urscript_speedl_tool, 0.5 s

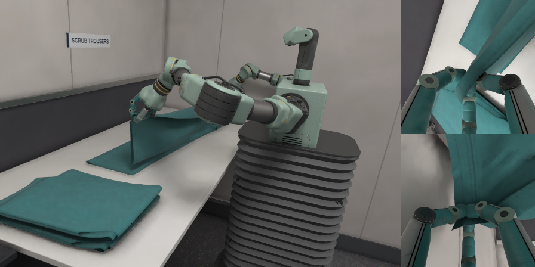R 193 336 1913, -45 76 47, -89 -33 -32, 0, tips 0 -9 143, 6 -1 140, -8 6 142. L -207 284 1001, -58 77 27, 71 32 63, 0, tips 0 9 144, 10 -4 144, -4 1 141. Base. Camera 1299, 3 31 95, 100 -8 0

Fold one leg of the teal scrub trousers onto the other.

speedl(in_tool([0.000, 0.045, 0.091, 0.06, 0.00, 0.05]), a=5) # right
rq_move(208) # right
set_thumb([0.000, 0.000, 0.000]) # right
set_index([0.000, 0.000, 0.000]) # right
set_middle([0.000, 0.000, 0.000]) # right
speedl(in_tool([0.007, -0.014, 0.156, -0.02, -0.05, -0.01]), a=5) # left
rq_move(199) # left
set_thumb([0.000, 0.000, 0.000]) # left
set_index([0.000, 0.000, 0.000]) # left
set_middle([0.000, 0.000, 0.000]) # left
set_base([0.000, 0.000, 0.000])
